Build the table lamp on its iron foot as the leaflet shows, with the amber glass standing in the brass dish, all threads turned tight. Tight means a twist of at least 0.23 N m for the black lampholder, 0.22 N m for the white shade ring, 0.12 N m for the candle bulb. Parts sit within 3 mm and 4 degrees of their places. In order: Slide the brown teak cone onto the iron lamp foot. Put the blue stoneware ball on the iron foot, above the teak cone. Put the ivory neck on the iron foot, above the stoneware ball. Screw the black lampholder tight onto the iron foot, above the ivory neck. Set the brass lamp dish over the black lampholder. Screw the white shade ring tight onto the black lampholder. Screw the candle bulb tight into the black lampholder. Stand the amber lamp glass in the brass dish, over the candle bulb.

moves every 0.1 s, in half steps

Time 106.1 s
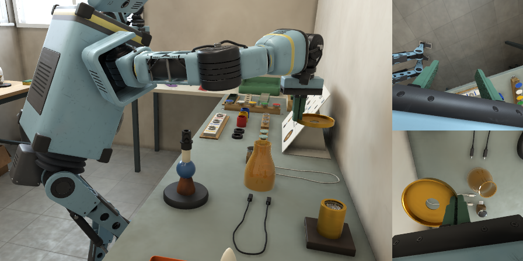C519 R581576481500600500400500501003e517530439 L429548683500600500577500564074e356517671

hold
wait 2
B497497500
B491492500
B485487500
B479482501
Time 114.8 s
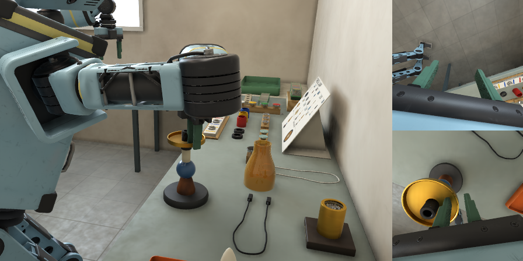C519 R503588457499600502541502409034e509528379 L410548609500600500577500564074e337517596

hold
hold
hold
R505486497
R511460488500498500500
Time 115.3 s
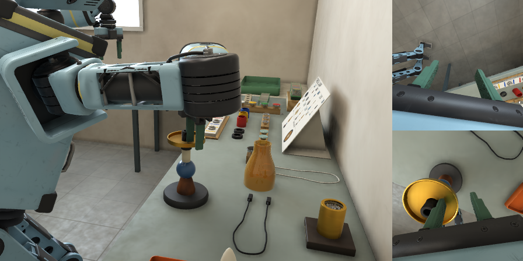C519 R504586457499600502541502409050e509528379 L410548609500600500577500564074e337517596

R531456466498496500500
R562482435498496500500
R585508413500496500500
R590522406500494500500
R593528402500494500500
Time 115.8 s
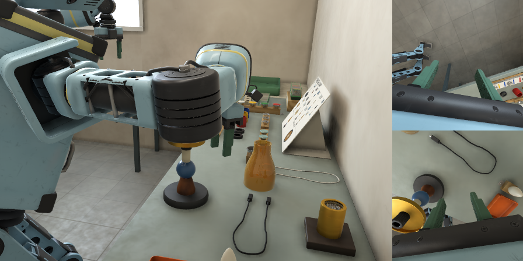C519 R520583439499600501545502411050e500532365 L410548609500600500577500564074e337517596

R593528404500494498500
R591528404498494498500
R593528404498494498500
R592530406498494498500
R592530406498494498500
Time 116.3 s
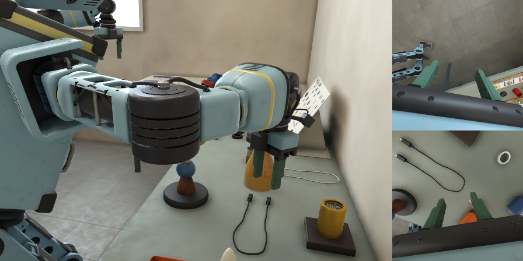C519 R547592410499600500550501414050e492537356 L410548609500600500577500564074e337517596

R592530406500494498500
R592532406500494498500
R587540413498494498500e522496521
R579554422498494498500e531494529
R563562439
